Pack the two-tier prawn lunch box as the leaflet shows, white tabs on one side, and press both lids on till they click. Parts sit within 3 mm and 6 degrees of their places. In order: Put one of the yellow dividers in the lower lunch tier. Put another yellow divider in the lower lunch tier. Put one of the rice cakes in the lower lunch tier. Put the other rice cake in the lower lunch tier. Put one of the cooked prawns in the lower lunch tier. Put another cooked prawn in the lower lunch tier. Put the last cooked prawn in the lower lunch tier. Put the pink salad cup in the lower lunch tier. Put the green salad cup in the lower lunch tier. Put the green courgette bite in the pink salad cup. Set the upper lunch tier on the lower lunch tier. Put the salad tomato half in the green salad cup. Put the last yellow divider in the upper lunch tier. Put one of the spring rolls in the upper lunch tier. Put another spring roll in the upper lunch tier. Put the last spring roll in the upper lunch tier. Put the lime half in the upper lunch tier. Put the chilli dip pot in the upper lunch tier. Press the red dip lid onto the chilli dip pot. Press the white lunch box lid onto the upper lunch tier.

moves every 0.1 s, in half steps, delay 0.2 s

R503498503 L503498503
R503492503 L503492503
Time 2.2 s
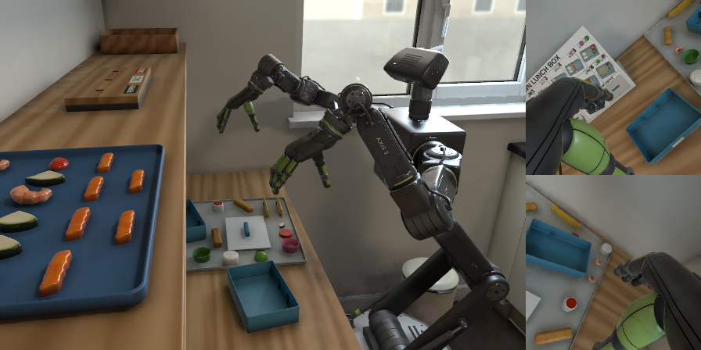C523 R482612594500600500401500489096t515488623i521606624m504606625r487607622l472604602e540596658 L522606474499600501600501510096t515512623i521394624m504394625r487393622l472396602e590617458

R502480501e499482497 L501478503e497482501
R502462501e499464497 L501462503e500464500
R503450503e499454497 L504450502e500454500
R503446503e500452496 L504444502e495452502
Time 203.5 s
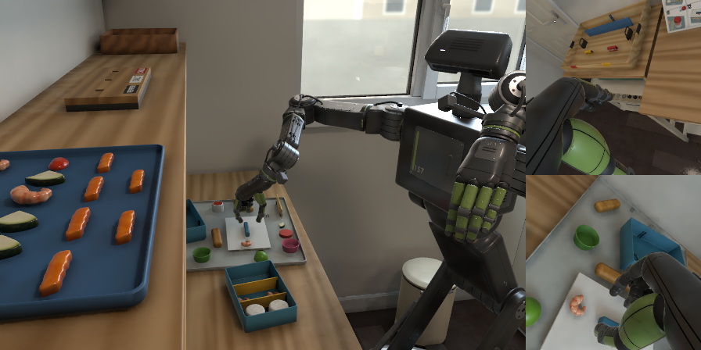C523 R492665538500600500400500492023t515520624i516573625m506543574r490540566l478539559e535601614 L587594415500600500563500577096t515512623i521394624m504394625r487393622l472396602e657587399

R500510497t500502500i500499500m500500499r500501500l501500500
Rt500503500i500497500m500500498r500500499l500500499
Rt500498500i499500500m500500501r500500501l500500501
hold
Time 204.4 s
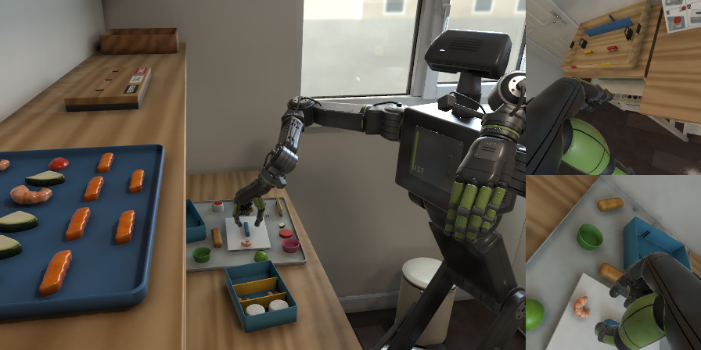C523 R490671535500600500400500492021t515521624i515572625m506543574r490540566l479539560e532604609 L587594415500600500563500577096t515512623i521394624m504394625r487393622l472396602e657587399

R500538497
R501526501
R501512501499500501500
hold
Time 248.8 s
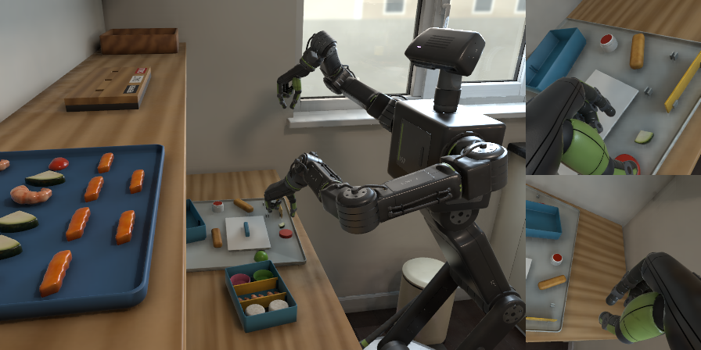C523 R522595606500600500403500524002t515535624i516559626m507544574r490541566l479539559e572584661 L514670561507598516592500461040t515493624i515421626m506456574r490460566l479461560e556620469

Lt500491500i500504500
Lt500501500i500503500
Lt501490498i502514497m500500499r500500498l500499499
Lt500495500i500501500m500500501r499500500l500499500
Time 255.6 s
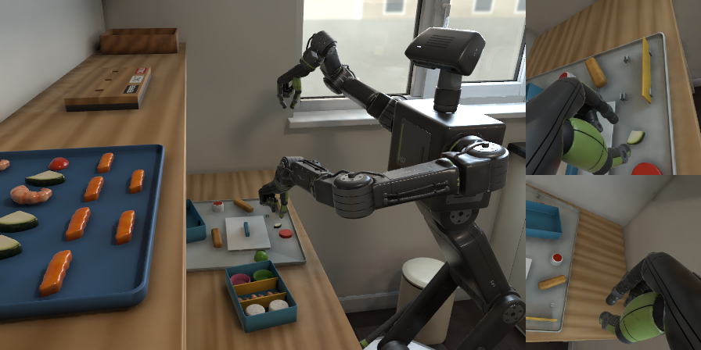C523 R522595606500600500403500524002t515535624i516559626m507544574r490541566l479539559e572584661 L512671564504600504560501420016t515475625i515431626m506456574r490460566l479461560e554612472

L505492491505466496500
L506494489504466497500
L505496491504466497500
L505496491506468497500
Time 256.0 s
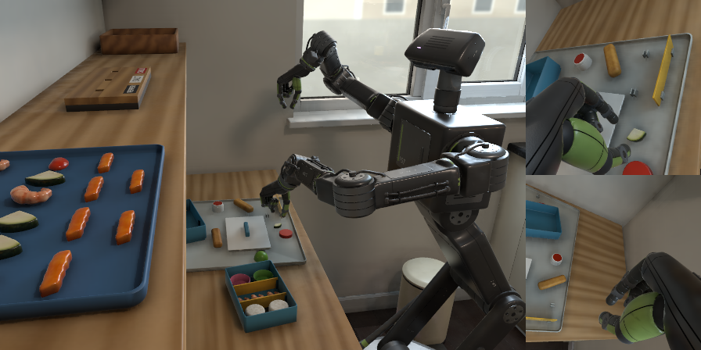C523 R522595606500600500403500524002t515535624i516559626m507544574r490541566l479539559e572584661 L513671563506600508579500438016t515475625i515431626m506456574r490460566l479461560e554612471

L505494491506468497500
L505494491504466497500
L505494491504468497500
L507496492505472498500
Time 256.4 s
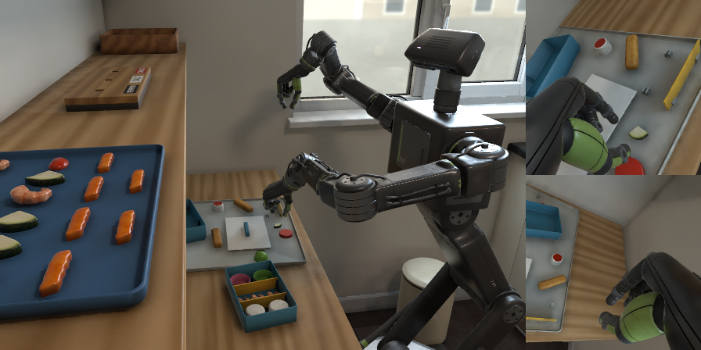C523 R522595606500600500403500524002t515535624i516559626m507544574r490541566l479539559e572584661 L513670561505599513592500460016t515475625i515431626m506456574r490460566l479461560e554614470

L504496493504478500500
L503496495503488499500
hold
hold
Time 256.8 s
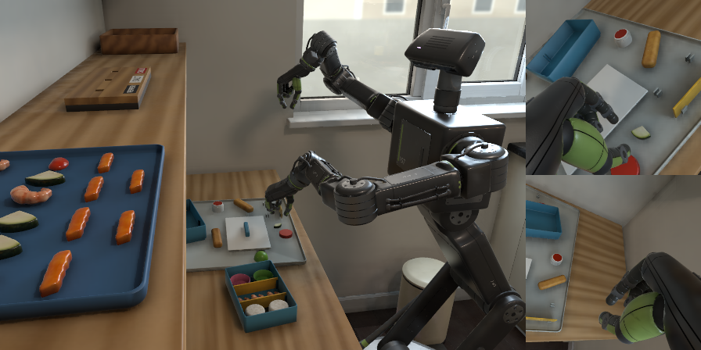C523 R522595606500600500403500524002t515535624i516559626m507544574r490541566l479539559e572584661 L514669561504598517597501475016t515475625i515431626m506456574r490460566l479461560e555616470

hold
L499522518e496506528
L496546532
L498554529
L500552513
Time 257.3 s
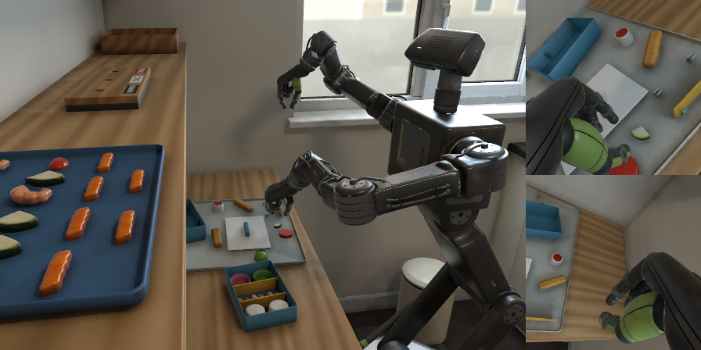C523 R522595606500600500403500524002t515535624i516559626m507544574r490541566l479539559e572584661 L513673563504598517597500475016t515475625i515431626m506456574r490460566l479461560e554618474

L501538503
L503526499
hold
L505506498498502499500
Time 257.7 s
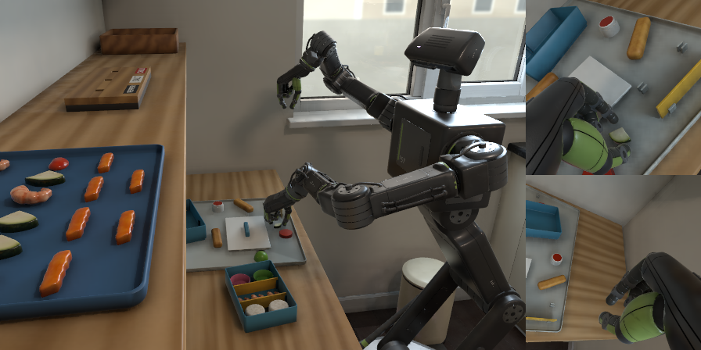C523 R522595606500600500403500524002t515535624i516559626m507544574r490541566l479539559e572584661 L513683566504598517597500475016t515475625i515431626m506456574r490460566l479461560e555623477

Lt500501500
Li500501499
hold
L505502498t499501500
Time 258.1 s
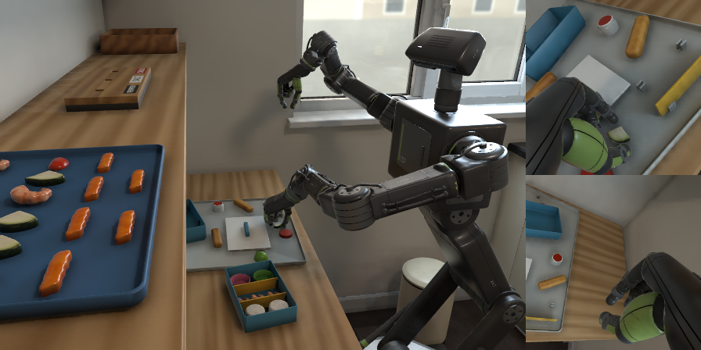C523 R522595606500600500403500524002t515535624i516559626m507544574r490541566l479539559e572584661 L513683566504599517597501475016t515475624i515431626m506456574r490460566l479461560e555623477

L504496497
L504496497
L504496497
hold
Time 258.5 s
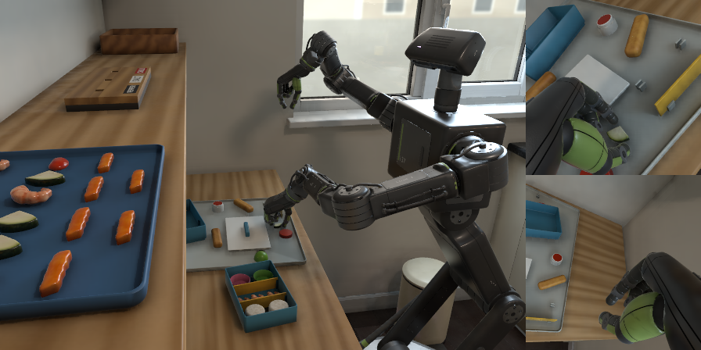C523 R522595606500600500403500524002t515535624i516559626m507544574r490541566l479539559e572584661 L513683566505599516597500474015t515474624i515432625m506456574r490460566l479461560e555623478

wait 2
L501498498t501495500i500503501
hold
Lt500495500i500504500
L503498499t500496500i500506500
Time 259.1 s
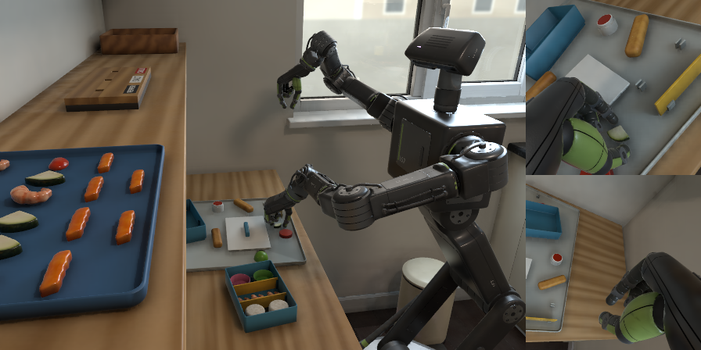C523 R522595606500600500403500524002t515535624i516559626m507544574r490541566l479539559e572584661 L513683566505599517597500474015t515475624i515432625m506456574r490460566l479461560e555623477

Lt500496500i500506500
Lt500498500i500504500
Lt500496499i500505498m500500499r500500499l500500499
L503500499i501504498m500500497r500500497l500500498
